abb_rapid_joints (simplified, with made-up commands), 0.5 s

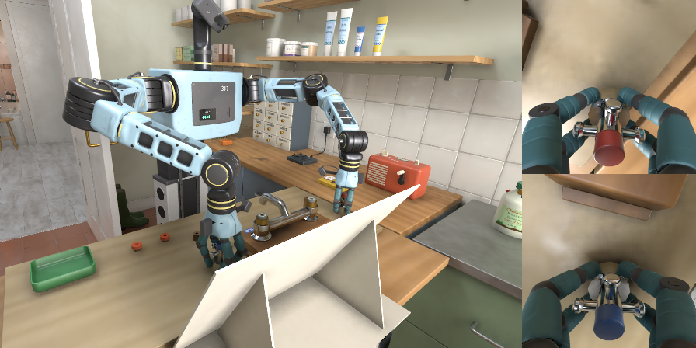R joints 94 56 -114 90 -87 70 -150, 504 -318 35, 0 0 -100, 100 5 0, 18, tips 19 -17 129, 19 18 130, -19 18 130, -19 -18 130. L joints 99 18 -128 65 -65 63 149, 573 147 36, 0 0 -100, -36 93 0, 20, tips 19 18 130, 19 -18 130, -19 -17 130, -19 18 130. Torso joints 771. Base. Camera 914 -685 446, -60 72 -34, 76 65 5
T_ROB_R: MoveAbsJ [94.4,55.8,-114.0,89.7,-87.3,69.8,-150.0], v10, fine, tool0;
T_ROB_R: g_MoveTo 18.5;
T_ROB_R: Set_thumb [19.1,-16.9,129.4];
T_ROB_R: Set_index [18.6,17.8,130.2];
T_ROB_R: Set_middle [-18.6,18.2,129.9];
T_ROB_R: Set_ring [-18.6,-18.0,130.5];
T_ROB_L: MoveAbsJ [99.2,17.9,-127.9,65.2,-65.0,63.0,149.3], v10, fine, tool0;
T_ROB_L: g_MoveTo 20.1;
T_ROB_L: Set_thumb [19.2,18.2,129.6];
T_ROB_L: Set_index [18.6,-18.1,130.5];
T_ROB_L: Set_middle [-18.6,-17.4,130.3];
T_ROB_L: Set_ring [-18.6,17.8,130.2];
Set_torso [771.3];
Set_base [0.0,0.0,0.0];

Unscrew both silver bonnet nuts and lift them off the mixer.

T_ROB_R: MoveAbsJ [94.5,55.8,-114.0,89.8,-87.4,69.8,-149.9], v10, fine, tool0;
T_ROB_R: g_MoveTo 21.5;
T_ROB_R: Set_thumb [19.2,-19.2,129.5];
T_ROB_R: Set_index [18.6,20.0,130.2];
T_ROB_R: Set_middle [-18.6,20.5,130.1];
T_ROB_R: Set_ring [-18.6,-20.2,130.5];
T_ROB_L: MoveAbsJ [99.3,18.0,-127.9,65.4,-65.1,63.1,149.4], v10, fine, tool0;
T_ROB_L: g_MoveTo 5.0;
T_ROB_L: Set_thumb [18.3,2.2,123.5];
T_ROB_L: Set_index [20.6,7.9,118.5];
T_ROB_L: Set_middle [-16.6,7.6,117.4];
T_ROB_L: Set_ring [-16.6,-8.2,118.2];
Set_base [0.0,0.1,0.0];
